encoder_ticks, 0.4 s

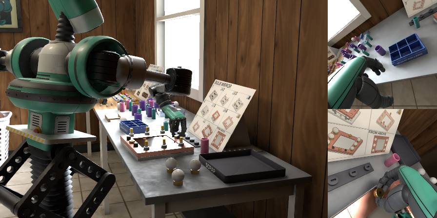R joints 86 17 -95 78 62 -110 148, 525 -106 812, -1 1 -100, 6 -100 -1, 16, tips 13 29 124, 24 60 125, 6 59 124, -10 43 56, -22 42 51. L joints 96 99 -94 126 73 -50 23, 441 358 915, 1 0 -100, -98 17 -1, 61, tips 15 -9 125, 24 -85 125, 6 -84 125, -10 -41 66, -21 -39 60. Torso joints 225. Base. Camera -628 -1108 1222, 72 67 -19, 68 -73 -1
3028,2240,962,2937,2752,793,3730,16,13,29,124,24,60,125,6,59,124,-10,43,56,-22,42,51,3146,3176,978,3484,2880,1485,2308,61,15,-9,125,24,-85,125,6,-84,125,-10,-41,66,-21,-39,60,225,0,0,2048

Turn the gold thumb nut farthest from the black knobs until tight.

3024,2184,970,2804,2844,753,3863,0,16,49,118,22,51,122,6,54,122,-10,43,56,-21,42,51,3144,3175,975,3484,2876,1487,2311,61,15,-9,125,24,-85,125,6,-85,126,-10,-41,66,-21,-39,60,226,0,0,2048
